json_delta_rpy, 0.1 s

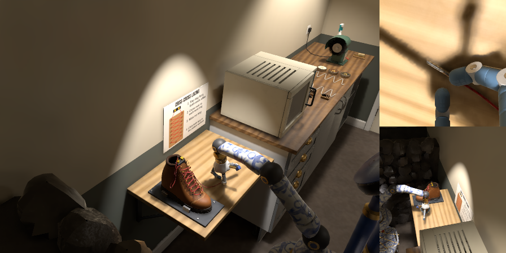R 573 -192 824, -10 -20 -98, 41 89 -22, 81, tips 0 -111 127, 15 8 133, -15 8 132. Base. Camera 128 1117 2038, 38 -75 -54, -88 -48 5

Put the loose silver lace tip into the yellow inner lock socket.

{"arm": {"position": {"x": 0.1, "y": -0.1, "z": -4.5}, "rotation": {"roll": 0.1, "pitch": -0.5, "yaw": 0.5}}}
